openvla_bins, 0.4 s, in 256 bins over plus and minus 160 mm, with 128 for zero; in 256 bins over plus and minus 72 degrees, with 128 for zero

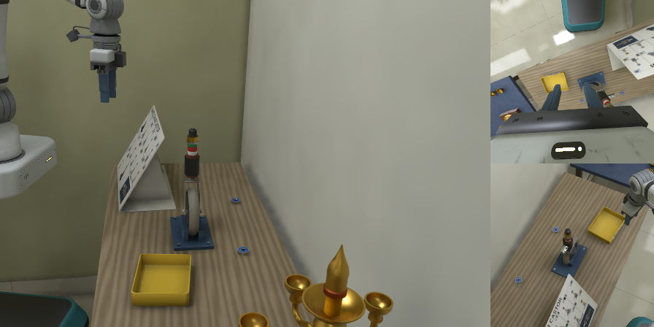R -354 -176 1258, -6 93 35, 7 -35 93, 44. Camera 767, 6 -93 -36

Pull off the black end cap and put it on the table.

189 130 174 128 128 128 103
